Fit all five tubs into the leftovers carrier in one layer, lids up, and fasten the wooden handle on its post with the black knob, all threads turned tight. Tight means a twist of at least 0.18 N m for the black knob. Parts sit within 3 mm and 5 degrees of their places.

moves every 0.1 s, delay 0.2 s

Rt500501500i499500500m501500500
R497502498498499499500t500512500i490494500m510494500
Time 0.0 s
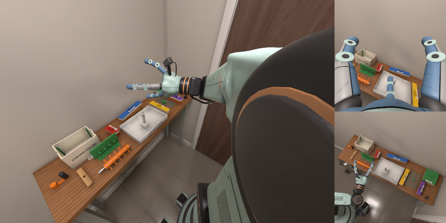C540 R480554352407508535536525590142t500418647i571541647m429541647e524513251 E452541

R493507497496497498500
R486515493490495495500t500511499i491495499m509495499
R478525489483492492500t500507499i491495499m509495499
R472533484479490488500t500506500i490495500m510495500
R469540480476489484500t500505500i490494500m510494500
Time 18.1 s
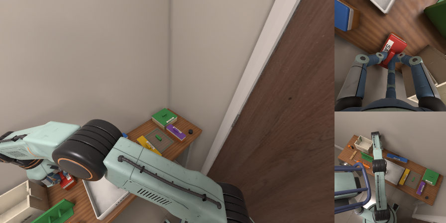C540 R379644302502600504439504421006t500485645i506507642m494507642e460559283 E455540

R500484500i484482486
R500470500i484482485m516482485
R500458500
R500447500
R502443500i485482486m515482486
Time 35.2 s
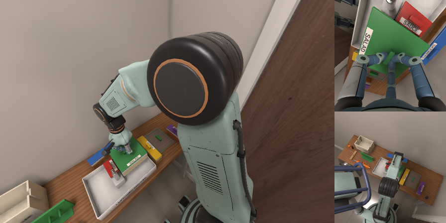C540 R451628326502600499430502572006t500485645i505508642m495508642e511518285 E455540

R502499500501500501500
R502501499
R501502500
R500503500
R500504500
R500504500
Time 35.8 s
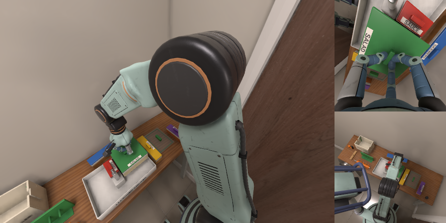C540 R452629326501600500430501572006t500485645i505508642m495508642e512518285 E455540

R500504500
R500504500
R500504500
R500503500
R501503500
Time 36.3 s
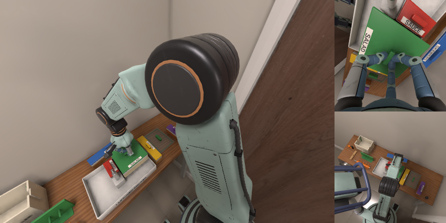C540 R452632326501600499430501572006t500485645i505508642m495508642e510519286 E455540

R501502500
R500500500
hold
hold
R500504500
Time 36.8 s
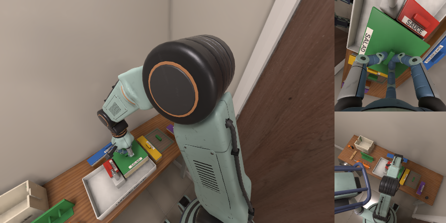C540 R452635326501600499430501572006t500485645i505508642m495508642e509519286 E455540

R500510500501500500500
R500515500
R500516500500499500500
R500513500
R500507500
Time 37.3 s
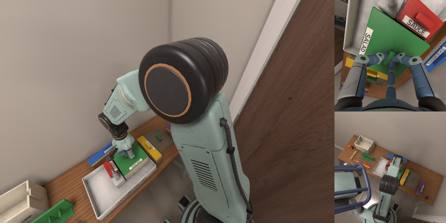C540 R452638326501600500430500572006t500485645i505508642m495508642e507521288 E455540

R500502500
hold
hold
hold
hold
R500501499t500512494i490492493m510492493
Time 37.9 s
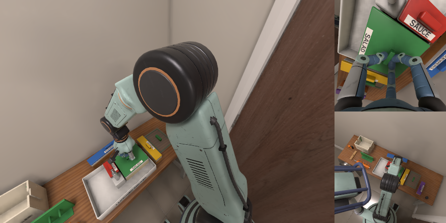C540 R452643326501600500430501571006t500486645i505508642m495508642e505522289 E455540

R500500499t500499500i499500500m501500500
Rt500498500i502501500m498501500
R501499500t500496500i503502500m497502500
Rt500493500i508503501m493502501
R500498500t500492501i511503503m489502503
Rt500495501i511502503m489502503
R500498500m492502503
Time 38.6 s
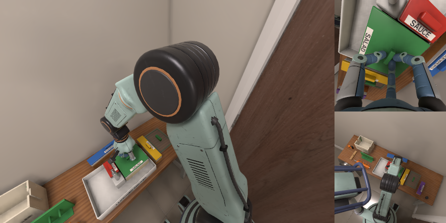C540 R452643326501600500430501571018t500479645i511511643m490510643e505522289 E455540

R500499500i504500501
Ri502500501m497500501
Ri502500501
Rm499500500
R500499500
R500494500
R500486500
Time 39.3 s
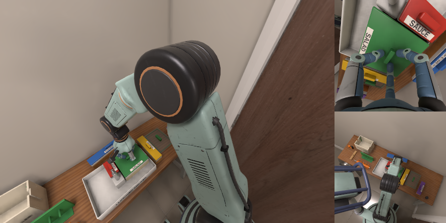C540 R452642326501600500430501571032t500476646i521512646m479512646e506521289 E455540

R500473500
R499462500501500501500i499500500
R491455503503498504500t500504499i495497498m505497498
R481456508506496508500t500500501i499500500m500499500
R467471515509495513500t500503499i496498499m504497499
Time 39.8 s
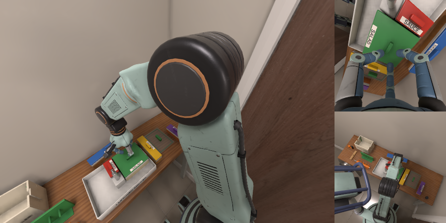C540 R451628326499600502430498571032t500476646i521512646m479512646e511518285 E455540

R455487520510493514500t500499500i502501501m499501501
R449497522504493506500
R447503524498494496500i502501501
R453516521494495489500
R463527516493497488500
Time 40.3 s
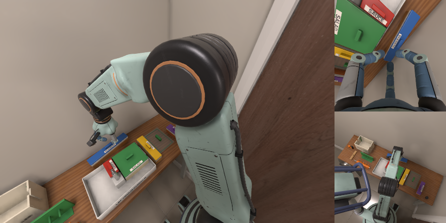C540 R429617336484598511424480562029t500477646i519511646m481511646e509519285 E455540

R479531510495499493500
R492528504498499498500
R499521501
R500513500
hold
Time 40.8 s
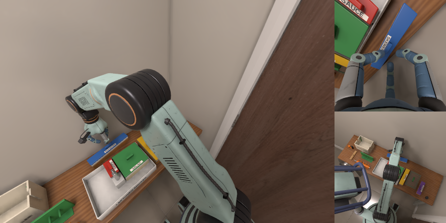C540 R416631342498600502420497559030t500477646i520512647m481511646e487536298 E455540

R500502500
hold
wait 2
R500506501500501499500
R500512503499501498500
R500518503499500498500
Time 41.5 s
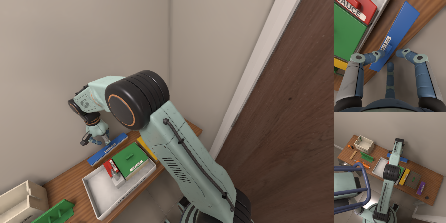C540 R416634342497600502420497559030t500477646i520512647m481511646e487536298 E455540

R500522502499500499500
R500518501
R500512500
R501506500
hold
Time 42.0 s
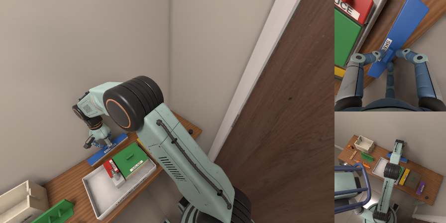C540 R416643343500600500420499560030t500477646i520512647m481511646e483541301 E455540

hold
R500501500500500499500m499500500
hold
hold
Rt500505500i495497500m504497500
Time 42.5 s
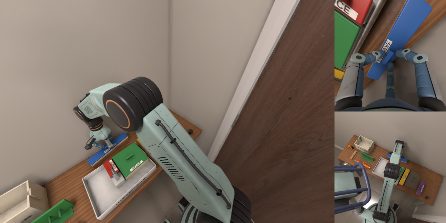C540 R416644343500600500420500560030t500477646i520512646m481512646e483541301 E455540

R500502500499500500500i497498500m503498500
Rt500506498i491495496m509495496
Rt500515493i480488489m520489489
Rt500523487i472484480m528484480
Rt500522487i476485482m523485482
Rt500523486i482485485m517485486
